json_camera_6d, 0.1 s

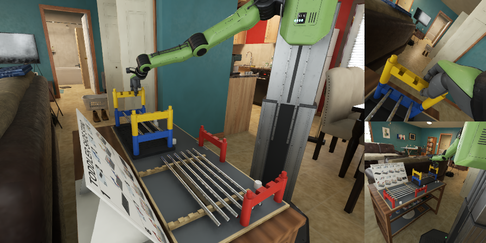R -274 -165 1103, -12 87 47, -48 -47 74, 12, tips 15 38 125, 22 65 127, 2 65 130, -10 40 66. Base. Camera 441, 3 -94 -34
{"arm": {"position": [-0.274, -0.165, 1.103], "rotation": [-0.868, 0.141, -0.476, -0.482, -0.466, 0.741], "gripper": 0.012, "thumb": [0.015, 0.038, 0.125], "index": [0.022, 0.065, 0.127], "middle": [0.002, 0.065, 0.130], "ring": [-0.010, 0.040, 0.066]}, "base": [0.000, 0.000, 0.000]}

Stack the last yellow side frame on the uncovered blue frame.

{"arm": {"position": [-0.274, -0.164, 1.104], "rotation": [-0.868, 0.141, -0.476, -0.483, -0.466, 0.742], "gripper": 0.000, "thumb": [0.017, 0.064, 0.115], "index": [0.021, 0.052, 0.123], "middle": [0.004, 0.054, 0.127], "ring": [-0.010, 0.040, 0.067]}, "base": [0.000, 0.000, 0.000]}
